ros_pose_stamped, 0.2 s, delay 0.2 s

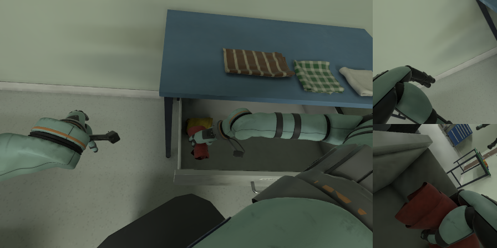R 325 -254 718, 10 -5 -99, 49 87 0, 14, tips 12 24 105, 18 50 105, 4 52 106. L 449 49 863, 9 0 -100, -100 1 -9, 81, tips 13 11 103, 18 -88 105, 3 -89 106. Base. Head -30 50. Camera 153 -40 1297, 40 -32 -86, -49 -87 9
right_pose: {position: {x: 0.3254, y: -0.2545, z: 0.7181}, orientation: {x: 0.255, y: 0.965, z: -0.013, w: 0.056}}
right_gripper: {position: 0.0143}
right_thumb: {thumb_x: 0.0121, thumb_y: 0.0240, thumb_z: 0.1046}
right_index: {index_x: 0.0182, index_y: 0.0501, index_z: 0.1054}
right_middle: {middle_x: 0.0036, middle_y: 0.0517, middle_z: 0.1058}
left_pose: {position: {x: 0.4495, y: 0.0494, z: 0.8632}, orientation: {x: -0.704, y: 0.709, z: -0.034, w: 0.031}}
left_gripper: {position: 0.0806}
left_thumb: {thumb_x: 0.0128, thumb_y: 0.0107, thumb_z: 0.1031}
left_index: {index_x: 0.0176, index_y: -0.0879, index_z: 0.1047}
left_middle: {middle_x: 0.0033, middle_y: -0.0893, middle_z: 0.1056}
base: {forward: 0.0000, left: 0.0000, turn_left: 0.000}
head: {pan: -0.524, tilt: 0.873}

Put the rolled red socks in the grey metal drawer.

right_pose: {position: {x: 0.3253, y: -0.2550, z: 0.7119}, orientation: {x: 0.255, y: 0.965, z: -0.013, w: 0.056}}
right_gripper: {position: 0.0000}
right_thumb: {thumb_x: 0.0131, thumb_y: 0.0291, thumb_z: 0.1037}
right_index: {index_x: 0.0180, index_y: 0.0477, index_z: 0.1047}
right_middle: {middle_x: 0.0040, middle_y: 0.0489, middle_z: 0.1046}
left_pose: {position: {x: 0.4495, y: 0.0493, z: 0.8633}, orientation: {x: -0.704, y: 0.709, z: -0.034, w: 0.031}}
left_gripper: {position: 0.0803}
left_thumb: {thumb_x: 0.0127, thumb_y: 0.0111, thumb_z: 0.1032}
left_index: {index_x: 0.0177, index_y: -0.0895, index_z: 0.1045}
left_middle: {middle_x: 0.0033, middle_y: -0.0895, middle_z: 0.1055}
base: {forward: 0.0000, left: 0.0001, turn_left: 0.001}
head: {pan: -0.523, tilt: 0.873}
